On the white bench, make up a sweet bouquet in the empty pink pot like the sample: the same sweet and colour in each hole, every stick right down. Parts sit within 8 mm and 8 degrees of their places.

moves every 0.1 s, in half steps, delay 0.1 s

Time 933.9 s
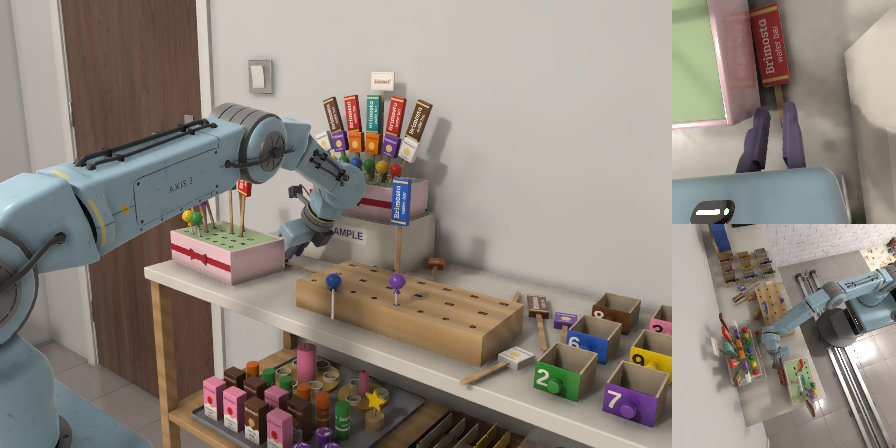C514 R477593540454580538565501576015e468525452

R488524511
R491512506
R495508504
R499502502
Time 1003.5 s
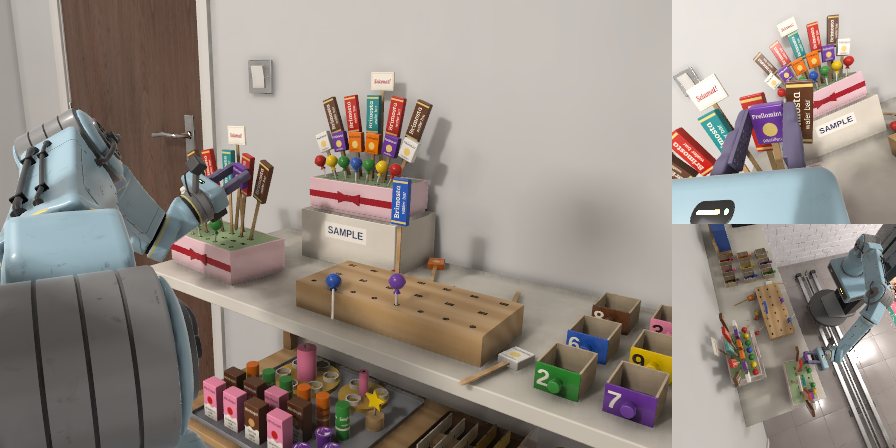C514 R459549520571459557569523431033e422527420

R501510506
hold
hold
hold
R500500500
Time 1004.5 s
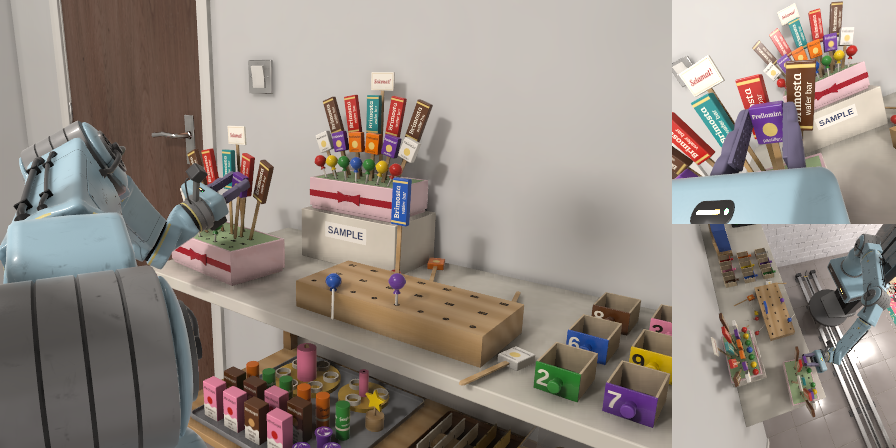C514 R458552520571460558569523431033e422530421

R496530507
R494534505
R494534505
R495528504
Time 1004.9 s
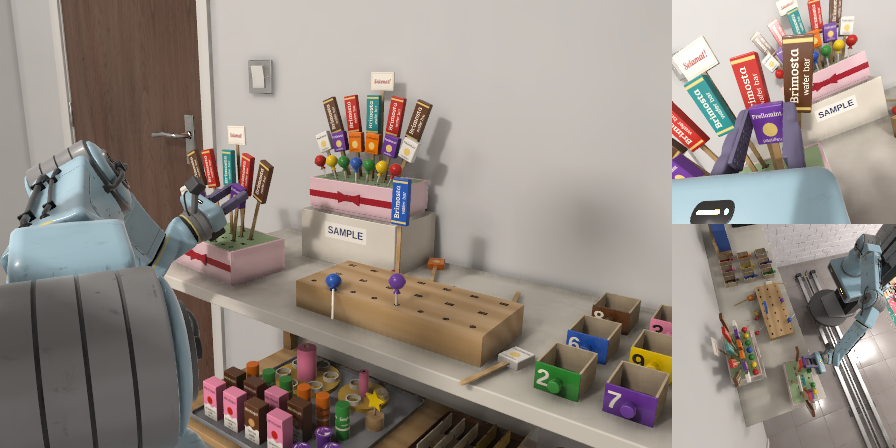C514 R457558521571460558569523431033e422538422

R496516502
R497506501
R499502502
hold
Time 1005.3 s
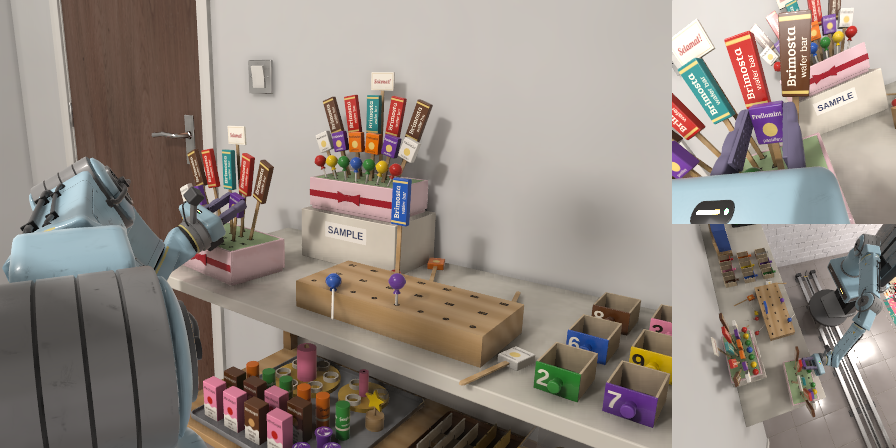C514 R457562522571460558569523431033e423540422

hold
R500500500500498500510
hold
hold
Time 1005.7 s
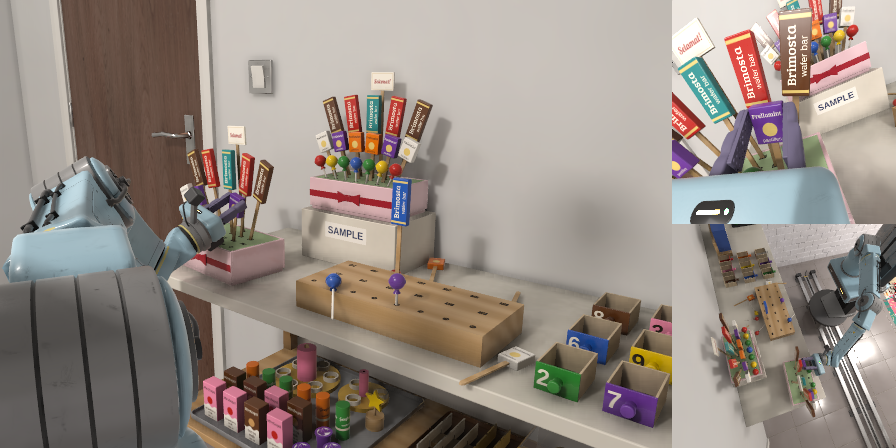C514 R457562522571460558569523432043e423540422

hold
hold
R502502497
R501504491
R493508486
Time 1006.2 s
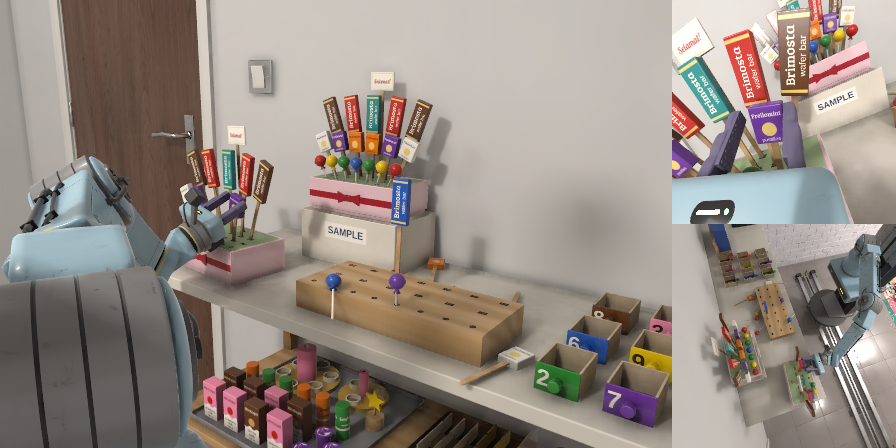C514 R457562521571460558569523432043e422539422

R480512479
R471518475
R468518469502502501500
R474504449515506510500e471484485
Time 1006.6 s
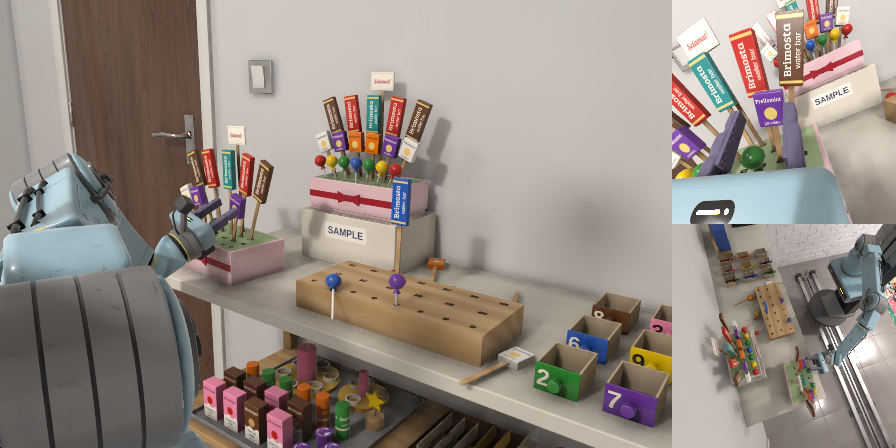C514 R451565516571460558569523431043e416538419

R488488432531512521500
R517480422546518529500
R543484423554524532472
R562486423558528532500
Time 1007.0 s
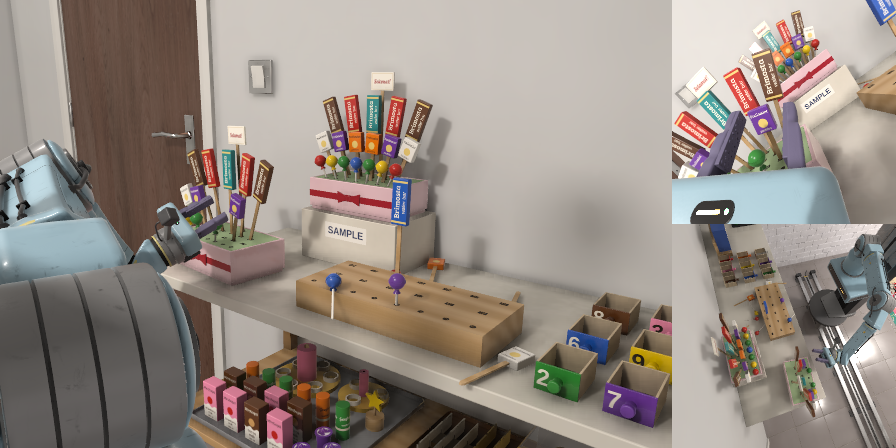C514 R454562500584460536554555436043e413533417

R568488425559528530500
R569492426558530525500
R571494427559532523500
R570496429560534519500e545470516
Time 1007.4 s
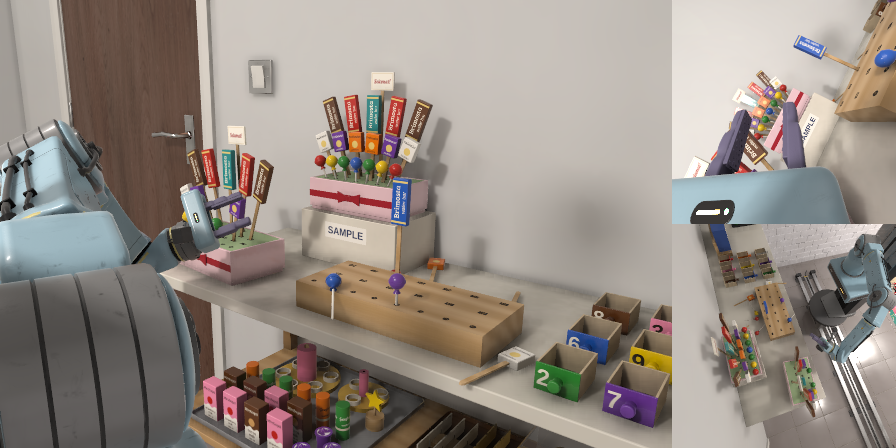C514 R468560484595470500528587459024e418526419

R568496432559534516500e552464516
R568498432559536513500
R567498434558540510500
R563500436559542506500
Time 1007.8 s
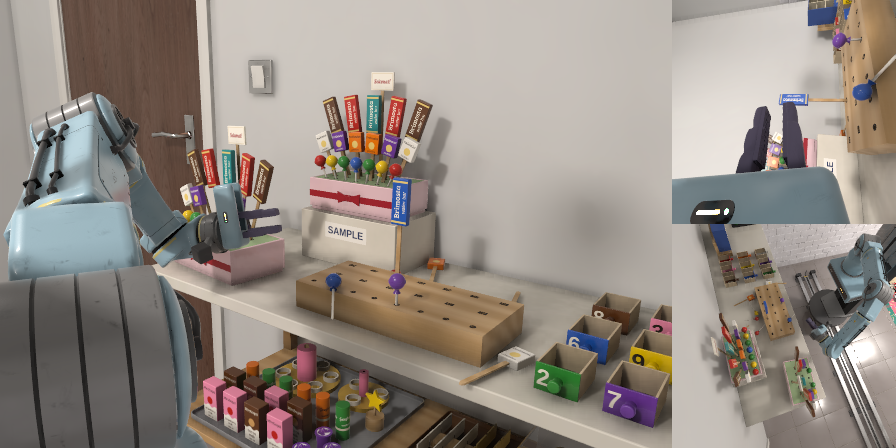C514 R481560469593486465513599494015e429519421

R563502439558542503500
R559502441558544500500
R557500444556546497500
R555502448552546494500e582460500
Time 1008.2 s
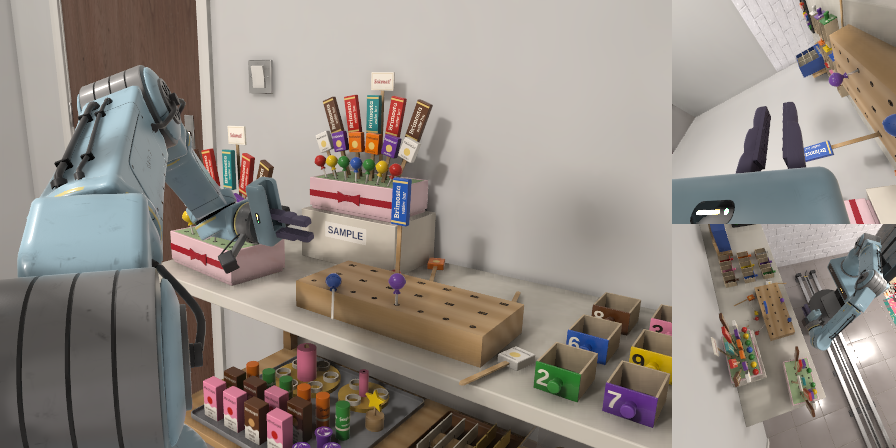C514 R494560457576507436518593532015e443510423

R553502451549548492500e587460496
R553502454547550491500
R551502457547550488500
R551504460545552484500
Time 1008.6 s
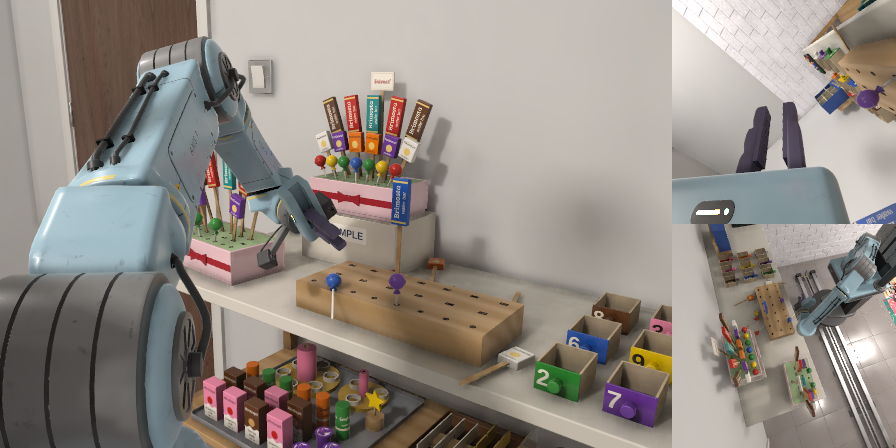C514 R505560447550529419540575552015e462502421

R552504463541552482500
R551506467540554481500
R552506470538554480500
R554508474536554479500
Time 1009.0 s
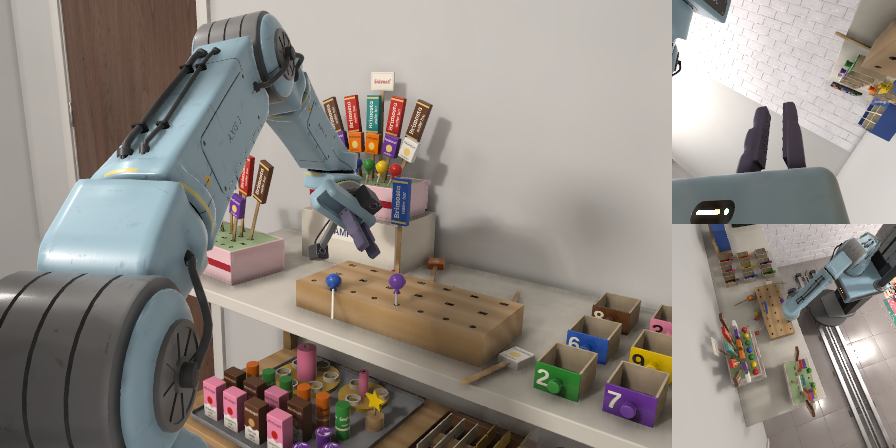C514 R516561439522549416570552549015e478496417

R556512475535556478500
R558516479533558476500
R557518483531558475500
R558520486528558476500
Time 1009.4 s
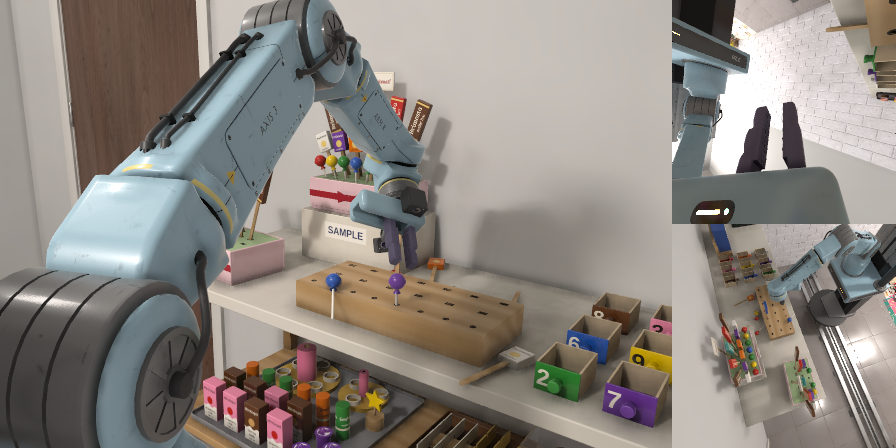C514 R528565435498567426594527522015e492492411

R561522486527558475500
R561526488527558475500
R562528491526560476500
R565530493526560476500
